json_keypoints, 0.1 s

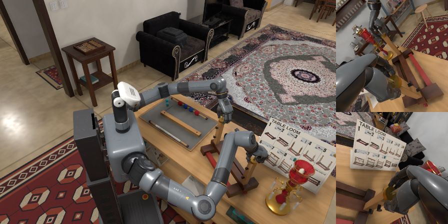R 663 -260 292, 0 1 -100, 98 -19 0, 36, tips 15 21 124, 26 73 125, 6 73 124, -13 40 60. L 656 59 295, 1 0 -100, -16 99 0, 36, tips 18 -21 124, 26 -74 125, 6 -73 125, -13 -40 60. Base. Camera 4 -766 1223, 25 70 -66, 95 -32 2
{"right": {"points": [663.8, -261.3, 411.7, 636.0, -255.0, 291.8, 690.9, -266.0, 291.6], "thumb": [15.5, 20.6, 123.6], "index": [25.9, 73.1, 124.6], "middle": [5.6, 73.1, 124.4], "ring": [-13.3, 40.4, 60.2]}, "left": {"points": [654.8, 58.5, 414.8, 651.2, 86.6, 294.9, 660.1, 31.2, 294.7], "thumb": [17.7, -20.6, 123.9], "index": [26.0, -73.8, 124.6], "middle": [5.6, -72.5, 124.7], "ring": [-13.3, -40.4, 60.0]}, "base": [0.0, 0.0, 0.000]}

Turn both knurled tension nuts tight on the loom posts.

{"right": {"points": [663.5, -261.7, 412.5, 631.2, -267.9, 292.6, 694.4, -254.2, 292.4], "thumb": [15.5, 14.6, 123.6], "index": [26.9, 79.1, 124.6], "middle": [5.6, 79.1, 124.4], "ring": [-13.3, 40.4, 60.3]}, "left": {"points": [653.9, 58.0, 414.7, 637.0, 86.0, 294.8, 671.9, 31.5, 294.7], "thumb": [17.7, -14.7, 123.9], "index": [27.0, -79.8, 124.6], "middle": [5.6, -78.5, 124.7], "ring": [-13.3, -40.4, 60.1]}, "base": [0.1, 0.0, 0.000]}
